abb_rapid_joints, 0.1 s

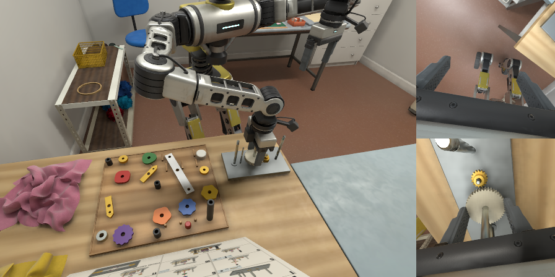R joints 91 33 -105 97 -90 76 -4, 453 -128 52, 0 0 -100, 92 -39 0, 58. L joints 111 49 -87 116 111 -101 69, 362 178 256, 0 0 -100, 0 -100 0, 110. Torso joints 355. Base. Camera 741 -510 571, -59 40 -71, 54 84 2
T_ROB_R: MoveAbsJ [91.3,33.3,-104.6,96.7,-90.5,76.0,-3.5], vmax, fine, tool0;
T_ROB_R: g_MoveTo 57.6;
T_ROB_L: MoveAbsJ [110.9,49.3,-87.0,116.3,110.8,-100.5,69.3], vmax, fine, tool0;
T_ROB_L: g_MoveTo 110.0;
Set_torso [355.3];
Set_base [0.0,0.0,0.0];

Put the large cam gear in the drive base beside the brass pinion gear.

T_ROB_R: MoveAbsJ [91.3,33.3,-104.5,96.7,-90.5,76.0,-3.0], vmax, fine, tool0;
T_ROB_R: g_MoveTo 72.6;
